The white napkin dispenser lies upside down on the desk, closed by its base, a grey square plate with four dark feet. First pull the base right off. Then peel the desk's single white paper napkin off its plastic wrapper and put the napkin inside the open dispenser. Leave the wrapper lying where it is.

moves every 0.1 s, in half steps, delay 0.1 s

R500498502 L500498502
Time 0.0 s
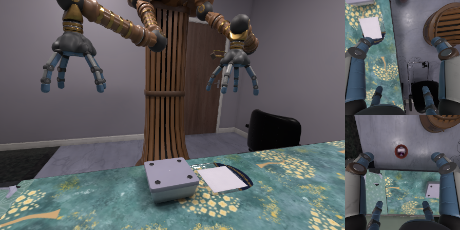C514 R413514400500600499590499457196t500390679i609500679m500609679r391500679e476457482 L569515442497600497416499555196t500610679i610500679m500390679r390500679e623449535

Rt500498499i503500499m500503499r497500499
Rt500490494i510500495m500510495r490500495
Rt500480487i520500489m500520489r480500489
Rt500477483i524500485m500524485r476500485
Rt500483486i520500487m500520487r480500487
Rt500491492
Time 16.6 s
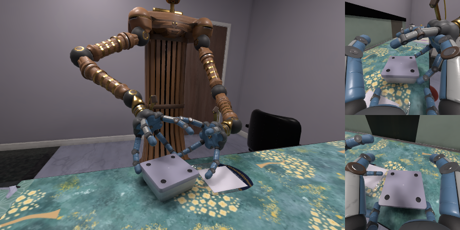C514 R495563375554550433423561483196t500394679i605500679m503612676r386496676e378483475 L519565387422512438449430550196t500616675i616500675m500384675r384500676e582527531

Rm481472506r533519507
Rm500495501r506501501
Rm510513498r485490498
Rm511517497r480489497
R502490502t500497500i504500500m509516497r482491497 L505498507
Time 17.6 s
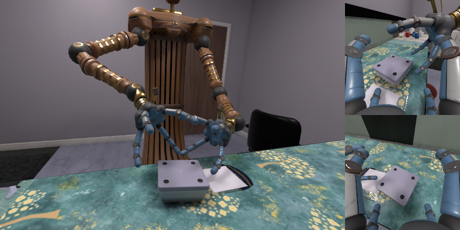C514 R497555373549550428422562490196t500374670i624500670m500624670r376500670e380479471 L527563394423512438449430550196t500616675i616500675m500384675r384500676e586531540

R530488479502534502500t500492492m500511493 L541488533
R532492479500534502500m500505497e569542479 L531490526e518504518
R532494479500536502500i502500499 L520492518
R534494480502536502500
R534492480502534502500
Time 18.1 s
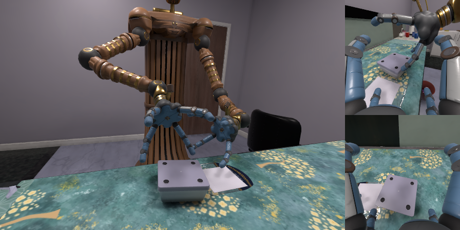C514 R505553367523553418422561517196t500366661i634500664m500634664r366500664e397486465 L534561399423512438449430550196t500616675i616500675m500384675r384500676e589534546

R530492483500532502500
R521494488500526502500
R511496495
hold
hold
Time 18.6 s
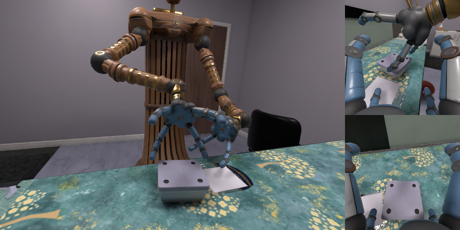C514 R510552363508553416426560531196t500366661i634500664m500634664r366500664e410489461 L534561399422512438449430550196t500616675i616500675m500384675r384500676e589533546

hold
hold
R502510498
R501522494
R501524492
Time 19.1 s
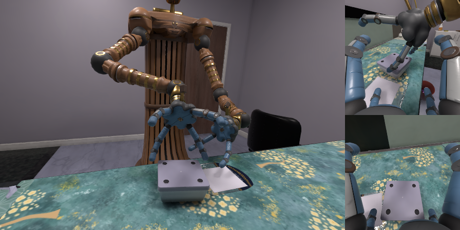C514 R510555362508553416426560531196t500366661i634500664m500634664r366500664e411490462 L534561399422512438449430550196t500616675i616500675m500384675r384500676e589533546

R499522494
R500518496
R498514498
R492508499 L502498504
R486504500
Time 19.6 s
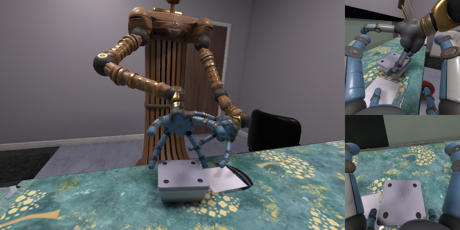C514 R509560361508553416426560530196t500366661i634500664m500634664r366500664e412492462 L534561399422512438449430550196t500616675i616500675m500384675r384500676e589533546

R480500498500488500500
R478498496500474500500
R476496495500468500500
R478498496500468498500
R478498496500468498500
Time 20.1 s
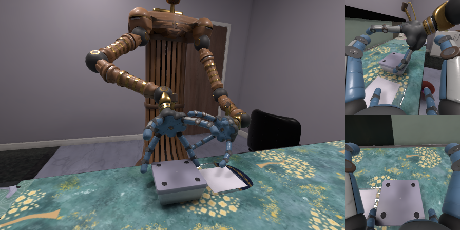C514 R504560359526553419421560514196t500366661i634500664m500634664r366500664e400487464 L534561399422512438449430550196t500616675i616500675m500384675r384500676e589534546

R480498498500468500500
R482498498500468500500r498501499
R484498498500470500500
R490498501502482500500
hold
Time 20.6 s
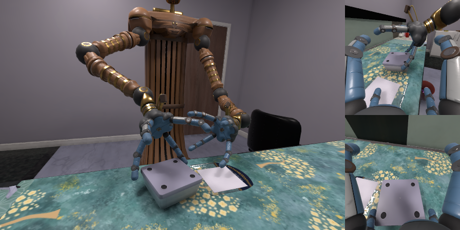C514 R500560359545553428420560494196t500366661i634500664m500634664r365500663e391478464 L534561399422512438449430550196t500616675i616500675m500384675r384500676e589533546

R502498502500498500500r501500500
hold
hold
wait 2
R500496502r498500499
Re502506498 L502496502e503504494
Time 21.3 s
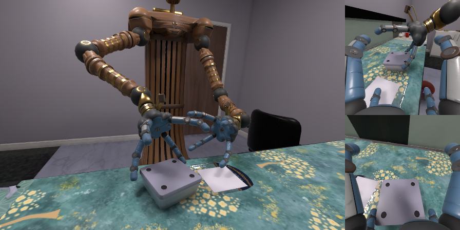C514 R500560359545553428420560494196t500366661i634500664m500634664r367500664e391477464 L534561399422512438449430550196t500616675i616500675m500384675r384500676e589533546

R502496502e500508496 Le505512494
Re501506492 Le506518497
Re499504490 Le508524497
R502496504e499506490 L502496504e508530497
Re497506490 Le510532497
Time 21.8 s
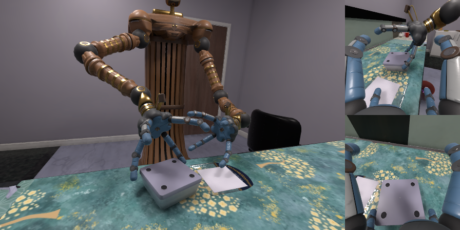C514 R500560359545553428420560494196t500366661i634500664m500634664r365500663e389479463 L534561399422512438449430550196t500616675i616500675m500384675r384500676e591540547

Re499506490 Le511532495
Re499506490 Le509532495
Re501504490 Le509532493
R500498500e501504490 Le511530493
Re501506492 L502498502e509526493
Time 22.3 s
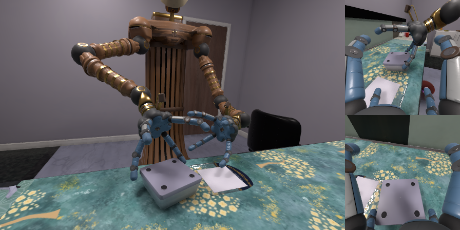C514 R500560359545553428420560494196t500366661i634500664m500634664r365500663e387481461 L534561399422512438449430550196t500616675i616500675m500384675r384500676e593550548

R502498502e503506494 Le507518493
Re505504494 Le505512492
hold
hold
hold
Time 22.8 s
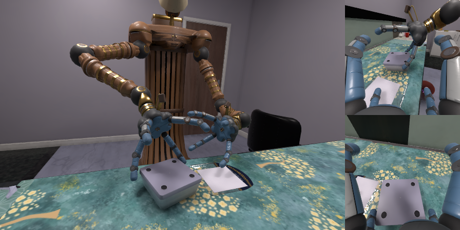C514 R500560359545553428420560494196t500366661i634500664m500634664r365500663e387481460 L535561399422512438449430550196t500616675i616500675m500384675r384500676e594553548

hold
hold
R500502514498498498500t500502502i498500501m500498501r502500501
R499504524496494498500i496500502m500496502r504500502 L498500500
R497504524494494497500i498500501m500498501r502500501 L491500487500502500500
R500502520t500503502i495500503m500495503r505500503 L487502474
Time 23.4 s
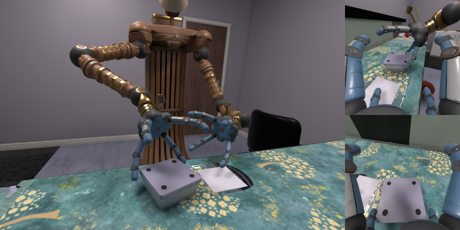C514 R500561362548551429421561491196t500368663i632500665m500632665r368500664e384485463 L534561399422512438449430550196t500616675i616500675m500384675r384500676e594552546

R501502512t500501502i498500501m500498501r502500501 L486504466500502500500
Rt500507506i493500505m500493505r507500505 L484504464500502500500
R502502504t500511509i489500508m500490507r511500507 L484504466500504500500
R500502504t500513509i487500509m500487509r512500509 L484504466
R499502506t500511507i487500508m500486509r513500508 L482504466500502500500
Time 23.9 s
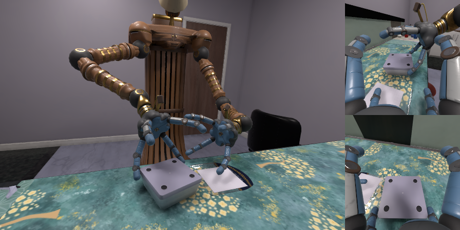C514 R500562364549550429421561490196t500377671i623500671m501625670r376499670e383486464 L529563389420512441451430552196t500616675i616500675m500384675r384500676e592546533

R499502506t500509505i487500506m499485508r513501508 L482504466
R500504504t500507504i489500504m497484506r516502506 L484504466500502498500
R502504504t500506503i496500502m496491504r514504505 L484504466500502498500
R502504502t500506502i497500501m495499501r508505504 L485502468500502500500
R502504502t500499499i489500504m494492504r508506504 L489502475
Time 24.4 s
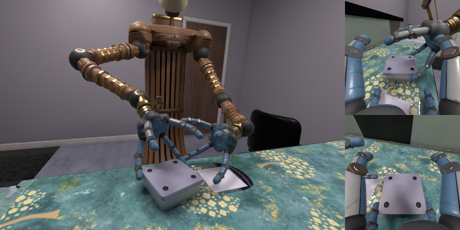C514 R499563364548551429421561490196t500390679i609500678m507616675r386494675e382487464 L524564379418512444453430553196t500616675i616500675m500384675r384500676e587538520

Rt500507501i473500506m493475508r523506508 L493500487
R500502502t500517503i460500505m493459510r539506509
Rt500519504i464500503m493460509r540507509
Rt500510502i482500501m491469507r531510507 L502498504500500500500
Rt500488497i534500494m489501500r499512500
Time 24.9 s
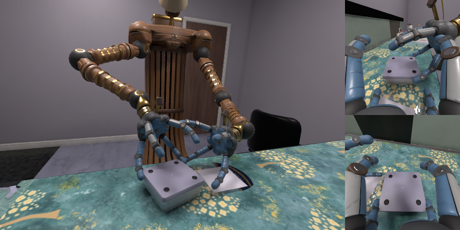C514 R499564364549551429421561490176t500408682i568500685m514604679r397486679e382487464 L523565376418512444453430553196t500616675i616500675m500384675r384500676e586537518

Rm485503500r496515500
Ri533500494m484502500r497516499
R502498504m487497502r502514501 L502498504
R502498504t500498500m485494502r505515502 L504500504
Rt500499500m487491503r507513503
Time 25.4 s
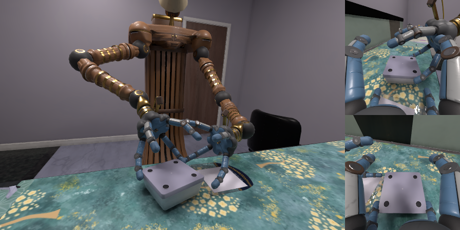C514 R499563364549550429421561490196t500394679i605500679m507613676r388493676e382487464 L523565376418512444453430553196t500616675i616500675m500384675r384500676e586537518

Rm486489504r509514503
Rt500501500m486486505r512515504
Rm485485505r514516504
Rm484483506r515516505
Rm483481506r517517505
Rm482479506r518518505
Rm481478506r520519506
Rm480476506r521520506
Rm479474507r523521506
Rm479473507r524522506
Rm478471507r526523507
R502502504m477470507r527523507
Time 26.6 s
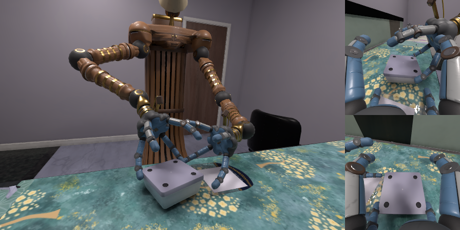C514 R499562364549551429421561490196t500394679i605500679m504613676r387495676e382487464 L523565376418512444453430553196t500616675i616500675m500384675r384500676e586537519

Rm476468507r529524507
Rm475467507r530525507
Rm474465507r531526506
Rm473464507r532527506
Rm472462507r534528506
Rm472461507r535529506
Rm471460507r536529506
Rm470458506r538530506
Rm469457506r539531506
Rm468456506r541532506
Rm467454506r542533506
Rm467453505r543534505
Rm466452505r544534505 L498498502
R502500502500500500500m465451505r546535505 L488500497
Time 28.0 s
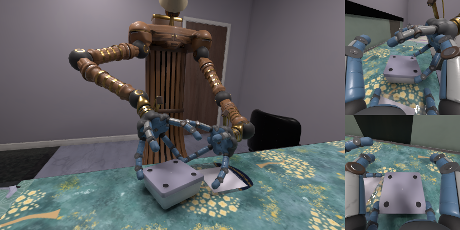C514 R499562364549551429421561490196t500394679i605500679m505612676r388495676e382487464 L523565376418512444453430553196t500616675i616500675m500384675r384500676e586537518

R504500500502500502500m464450504r547536504 L479502490
R504500498504500502500m463449504r548537504 L472504483
R504498498506500505500m463448503r549537504 L470504481
R502496500506500505500r550537504 L472502485500500500500
R502494500504500502500m463448503r551537504 L477502489
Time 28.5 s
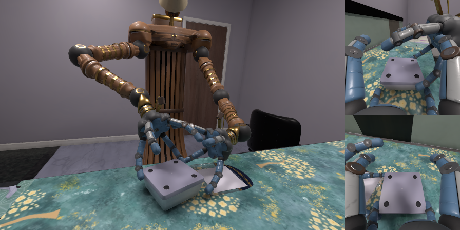C514 R500563364547555431420559492196t500394679i605500679m505610677r388494676e385480461 L515567371418512444454430554196t500616675i616500675m500384675r384500676e579533512

Rr552537504 L483498492
Rm463448503r553537504 L487498494
hold
R502498502m463447503
Rr553537503
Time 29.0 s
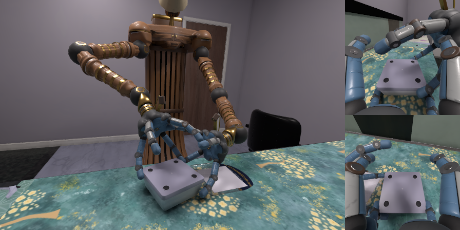C514 R500563363547556431419559493196t500394679i605500679m507610677r390493677e385479460 L512567369418512444453430554196t500616675i616500675m500384675r384500676e576531509

L502496504
Rr552541502
hold
Lt500497502i497500502m500503502r503500502
L502498500t500491504i491500504m500509504r509500504
L502496498t500488503i487500503m500512503r513500503
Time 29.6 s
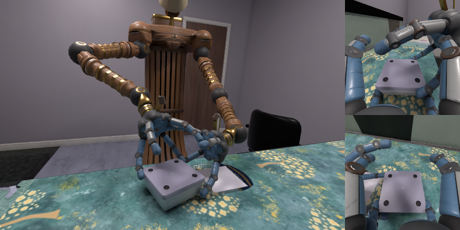C514 R500563363547556431419559493195t500394679i605500679m507609677r392491677e385479460 L512567369418512444453430554196t500615676i615500676m500385676r385500676e576530509

Li488500502m500512502r512500502
L500496502i489500501m500501501r511500501
L500500502t500499500i495500500m499499501r499500500
L500500504t500498500i495500500
L500502504t500493500i496500499
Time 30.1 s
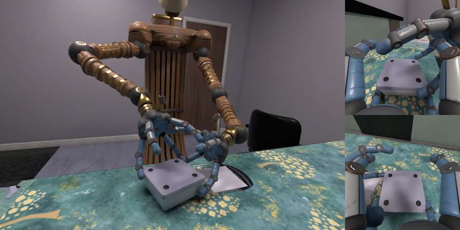C514 R500563363547556431419559493195t500394679i605500679m507609677r393489678e385479460 L512568368418512444453430554193t500604679i599500679m501391679r396501679e575529508

L500502504t500499501i497500500m500505501r506499501
L501502506t500494502i488500502m500516504r518500503
L501502506t500487503i477500503m500527505r529500504
Lt500481503i470500502m498534505r534499503
Rm463449502 Lr531497503
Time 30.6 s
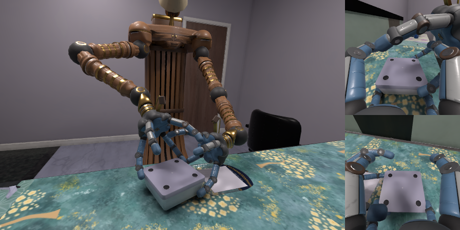C514 R500563363547556432419559493195t500394679i605500679m507608678r394488678e385478460 L512569368418512444453430554172t500591681i581500681m506400680r403504680e574529507

Lt500493501
Lt500514497i527500498m492501498r499496499
R504500502498500500500m459450501r546547501 Lt500514496m490500497r499495498
Lm489501497r499494498
Rr545547502 Lm492504498r503493499
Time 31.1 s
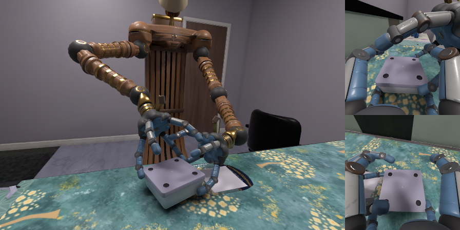C514 R500563364547556432419559493193t500394679i605500679m508607678r396486678e386478460 L512569368418512444453430554175t500594680i590500680m505400678r401504678e574529507

Li503500499m491507500r505493500
Lm490509501r506493501
R500494500m463451502 Lm490510502r507493501
R500492500r546547502 Lm491512502r509493502
R500488500 Lm491514503r510493502
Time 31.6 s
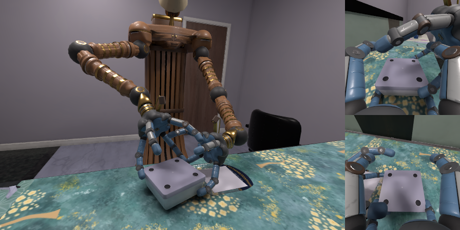C514 R500563364547556432420559492193t500394679i605500679m507607678r394487678e385478460 L512569368418512444454430554178t500596678i595500679m501398676r400502677e574528507

R500484502 Lm491515504r511492503
R500480502 Lm490516504
R502480502 Lm490517504r511490503
R502480502 Lm490517503r512490503
R502478502 Lm489517503r513488503
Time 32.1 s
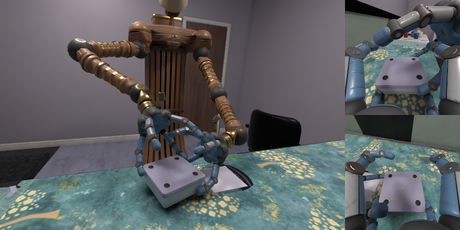C514 R500559364547556432419559492193t500394679i605500679m507607678r394487678e385475460 L512569368418512444454429554175t500596678i595500679m502401678r401504678e574529507

R502476502m463452503 Lr513487502
R502474502 Lm488516502r514486502
R502478504m459452502 Lr515487502
R502480504r545547502 Lm488518502r517488502
R500482502 Lm488519502r519488502
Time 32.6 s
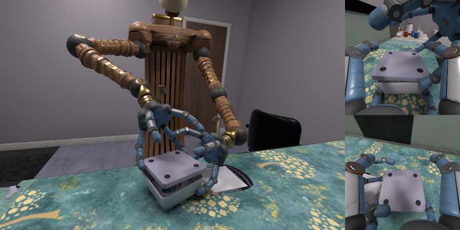C514 R500554364547556432419559492193t500394679i605500679m508606678r395486678e385470459 L512569368418512444453430553174t500596679i595500679m501402678r399501678e574529507

Lr520487502
Lm487520502r521487502
Lr522487502
Lm487521501r523487502
Lm486522501r524487502
Lr524486502
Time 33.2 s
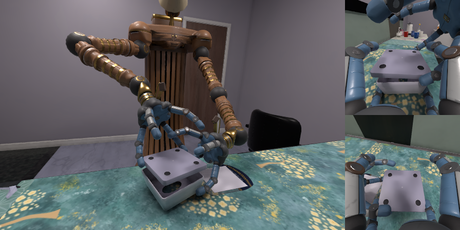C514 R500552363547556432419559493193t500394679i605500679m508606678r394486678e384469459 L512569368418512444453430553175t500596679i595500679m501401678r400501678e574529507

R502498504 Lm486523502r525486502
R502500504r544547502 Lm485524502r526486502
Re504510498 Lm485525502r526485502
R502498502 Lr527485502
Lm484526502r528485502
R500496502 Lm484527502r529485502
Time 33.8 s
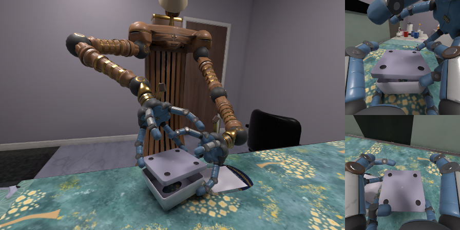C514 R500553364547556432419559493193t500394679i605500679m508606678r394486678e384470459 L512569368418512444453430553175t500596679i595500679m502401678r401501678e575529507

R486494498 L502498504r529484502
R470490495 L502500504m484528502r530484502
R455488491m459452501 L501500506m483529502r531484502
R445486490 L501500506t500503501i504500500m483526503r528483503
R431488484 L502494504t500509501i509500500m482520505r523483505
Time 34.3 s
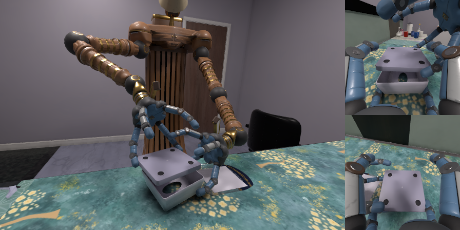C514 R492551361547556431419559493193t500394679i605500679m508606678r394486678e379466462 L512570368418512444453430554175t500596679i595500679m502402678r401501678e574529507

R423490483502502500500e472476517 L500486504t500513500i514500500m481514507r516482507
R414492480504510502500 L498484502t500515497i516500497m482505504r507482504e501486490
R408496478506516503500r543547502 L498484502t500512494i517500493m484497499r498484499
R406500478508520505500 L498482502t500514492i513500492m487494495r495488496
R406508480508522505500 L496488502t500511494i509500494m489493494r494490495
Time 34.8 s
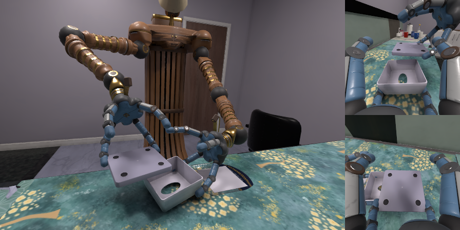C514 R469550355540559430418558502193t500394679i605500679m508606678r394486678e372457467 L511567367418512444453430554196t500615675i616500675m493391679r392493679e576529507

R408508478508522505500e500478500 L496486500t500507497m492494495r495492496
R410514478509522505500e502480500 L498488502m496495497r496496497
R425530484508518505500e504504496 L498488504t500499500m500496498r497499498
R443552490504514504500e507532493 L500492504t500499500m502497498r497502498
R468562494502508502500e509552493 Lm504497498r497504498
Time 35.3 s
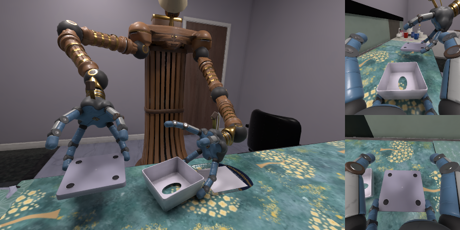C514 R445557349525565428418554521193t500394679i605500679m508606678r394486678e370457469 L510565367418512444453430554196t500623671i622500671m486380672r381486672e576528507

R490566501r543547501e511562493 L502498504m507498499r497505499
R500556502 Lm508498500r497506499
R502544504 Lm510499500r498510500
R504532504
R502522504t500498500i502500500m459453502r540547502 Lr499506500
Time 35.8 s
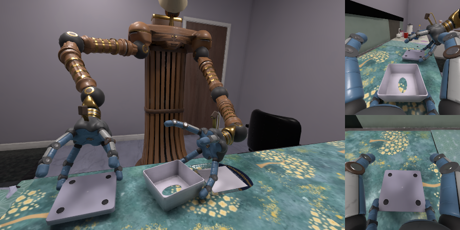C514 R442573348523566428419553523193t500394679i605500679m508606678r395486678e371470468 L510565366418512444453430553196t500623671i622500671m497377671r378496671e576529507

R504506498t500492498i508500498m459460503r533547503
R505494492t500487495i513500495m459469502r524547502 Lr500501500
R507488489t500484491i516500491m463478501r515546499
R505486489t500483488i518500488m464488497r506544495
R505486489t500483488i519500488m466497495r499540494
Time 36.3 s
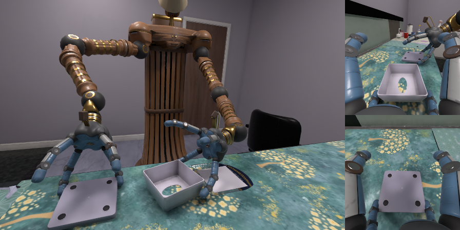C514 R443573346523566428419553523196t500379672i619500673m500612676r385494675e373469466 L510565366418512444453430554196t500623671i622500671m500377670r377500671e576529507

R503488490t500488491m471497495r502532495
R505492492t500493495m474494498r506526498
R505496494t500499498m482493501r509521501
Rm486491503r510517503
R500502502m489489505r510513504
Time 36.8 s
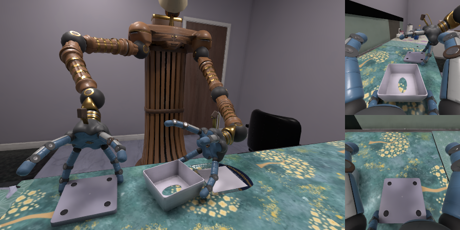C514 R444571343523566428419553523196t500365661i636500663m486633663r367516663e376467464 L510565367418512444453430554196t500623671i622500671m500377670r377500671e576528507

R500504504m491489505r510510504
R499504506m493489505r511508505
R499504506m495490505r510506505
R499506506m496491505r509505505
R499506506m498492505r509503505
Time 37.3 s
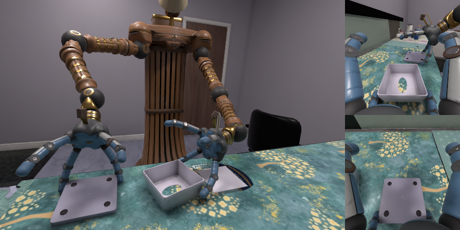C514 R443571343523566429419553524196t500365661i636500663m487632664r367514663e376466464 L510565367418512444453430554196t500623671i622500671m500377670r377500671e576528507

Rm499494505r508502505
R500504504m499495504r506501504
R500504504m500496503r505500504
R500504504m501498501r504499503
R502504504m501499500r503498502
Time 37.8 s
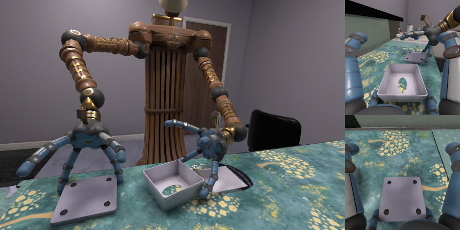C514 R443572344523567429419553524196t500365661i636500663m491630667r369510665e376466464 L510564367418512444453430554196t500623671i622500671m500377670r377500671e576528507

Rm502501499r501498501
R502504502m502502499r500497501
Rm503503499r498497500
Rm501504498r497497499
Rm501505497r496496497
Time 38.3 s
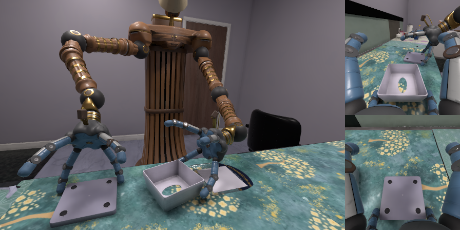C514 R443572345523567429419553524196t500365661i636500663m496631666r370505667e376466465 L510564367418512444453430554196t500623671i622500671m500377670r377500671e576528507

R500498502m502505497r496495497 L502496504
R499484508m503505497r496495497 L517492514
R500462516t500503503i498500501m503500499r500497499 L535486526
R516442520t500509507i492500504m502492504r507500503e489470507 L544482535
R534434520t500512510i487500508m501488507r512501507e502462496 L542482535t500498502i499500501m500501501r502500502
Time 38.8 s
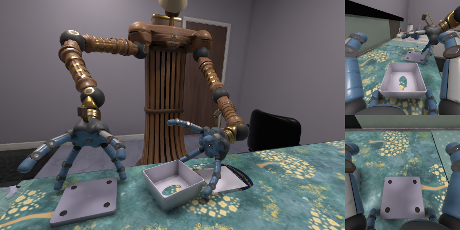C514 R443567346522566428419553523196t500367662i635500663m499635664r366499664e372463467 L515563369418512444453430553196t500623671i622500671m500377670r377500671e583533513

R550440518t500512509i488500508m501488508r512501508 L544492525504498496500t500492505i493500505m500507505r508500505
R565450513t500510508i490500507m501490507r512500509 L547500513507496491500t500488507i489500507m500511507r512500507
R575466512t500509506i488500508m500488508r512500508 L547504507509494489500t500488506i488500507m500512507r513500506
R583480513t500508505i487500508m500487508r513500507 L546502507509494489500t500491503i488500504m500512504r512500504
R585490515498500500500t500509504i487500506m500487506r514500505 L545502509509494489500i488500502m500511502r510500502e536488506
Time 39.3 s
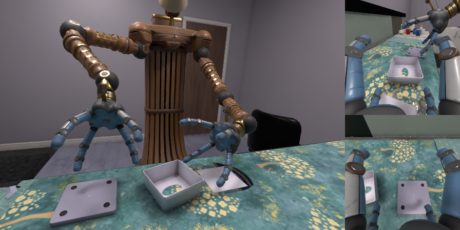C514 R459555350523566428419553523196t500384676i618500675m500618675r384500676e379455462 L528563374422521441446430547196t500610678i612500678m500388677r389500677e593535519

R585498515t500508503i486500503m500486503r512500503 L545502511509494491500t500497501i489500501m500510501r511500501e536486506
R585504513t500507502i487500501m500488501r511500501 L547500509509494489500t500497500i488500500m500512500r513500500
R585506513t500505500i489500500m500488500r512500500e549534473 L547502509509494489500t500494500i488500500m500513500r512500500
R585506515498500500500t500505500i489500500m500489500r511500500e553534474 L547502509509494489500t500491500i489500500m500512500r512500500
R585506515t500507500i489500500m500489500r510500500e559528472 L545504509509494489500t500490500i488500500m500512500r512500500
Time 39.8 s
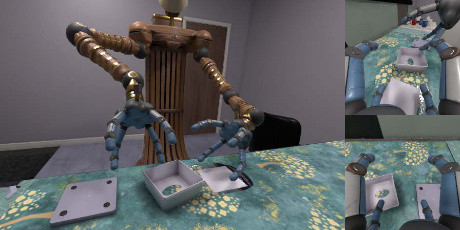C514 R483555353523565428419554523182t500396679i597500679m500597679r404500679e391462455 L540565376428534439437432537175t500602679i593500679m500407679r408500679e603532523

R585504513t500510500i489500500m500489500r511500500 L545500509509494489500t500490500i488500500m500513500r512500500
R585508515498498500500t500510500i489500500m500489500r511500500 L545504509511492489500t500491500i488500500m500512500r512500500
R585504515t500510500i489500500m500489500r511500500 L546500507509492489500t500491500i488500500m500512500r512500500
R585506515498500500500t500509500i489500500m500489500r511500500 L545506509509494487500t500490500i488500500m500512500r512500500
R585504513t500509500i489500500m500489500r511500500 L543506509511494487500t500490500i488500500m500512500r512500500
